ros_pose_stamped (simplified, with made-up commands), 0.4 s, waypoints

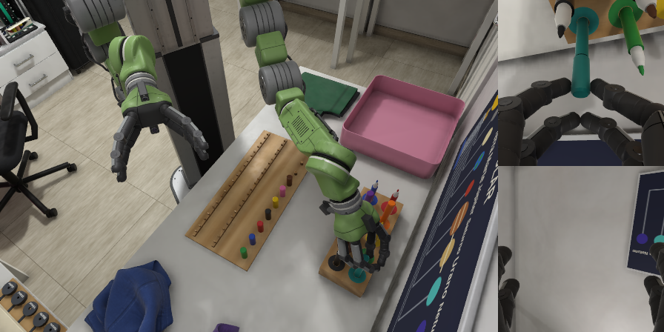R 535 -193 1184, 97 -11 -21, 9 99 -10, 126, tips 18 -74 147, 18 74 147, -18 74 147, -18 -74 147. L 791 123 920, 57 14 -81, -25 97 -1, 16, tips 18 15 147, 18 -17 146, -18 -8 144, -18 7 144. Base. Camera 942 -183 1634, -57 21 -80, 43 90 -7
right_pose: {position: {x: 0.5349, y: -0.1927, z: 1.1845}, orientation: {x: 0.001, y: 0.777, z: -0.067, w: 0.626}}
right_gripper: {position: 0.1261}
right_thumb: {thumb_x: 0.0184, thumb_y: -0.0739, thumb_z: 0.1467}
right_index: {index_x: 0.0184, index_y: 0.0737, index_z: 0.1467}
right_middle: {middle_x: -0.0184, middle_y: 0.0737, middle_z: 0.1467}
right_ring: {ring_x: -0.0184, ring_y: -0.0737, ring_z: 0.1467}
left_pose: {position: {x: 0.7914, y: 0.1235, z: 0.9196}, orientation: {x: -0.120, y: 0.944, z: 0.035, w: 0.307}}
left_gripper: {position: 0.0160}
left_thumb: {thumb_x: 0.0183, thumb_y: 0.0153, thumb_z: 0.1465}
left_index: {index_x: 0.0184, index_y: -0.0167, index_z: 0.1463}
left_middle: {middle_x: -0.0184, middle_y: -0.0077, middle_z: 0.1439}
left_ring: {ring_x: -0.0184, ring_y: 0.0074, ring_z: 0.1441}
base: {forward: 0.0000, left: 0.0000, turn_left: 0.000}

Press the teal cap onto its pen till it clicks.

right_pose: {position: {x: 0.5347, y: -0.1926, z: 1.1846}, orientation: {x: 0.001, y: 0.777, z: -0.067, w: 0.626}}
right_thumb: {thumb_x: 0.0184, thumb_y: -0.0738, thumb_z: 0.1467}
right_ring: {ring_x: -0.0184, ring_y: -0.0736, ring_z: 0.1467}
left_pose: {position: {x: 0.7916, y: 0.1226, z: 0.9343}, orientation: {x: -0.119, y: 0.944, z: 0.035, w: 0.307}}
left_gripper: {position: 0.0187}
left_thumb: {thumb_x: 0.0183, thumb_y: 0.0142, thumb_z: 0.1465}
left_index: {index_x: 0.0184, index_y: -0.0150, index_z: 0.1464}
left_middle: {middle_x: -0.0184, middle_y: -0.0115, middle_z: 0.1460}
left_ring: {ring_x: -0.0184, ring_y: 0.0112, ring_z: 0.1462}
base: {forward: -0.0001, left: -0.0001, turn_left: 0.000}
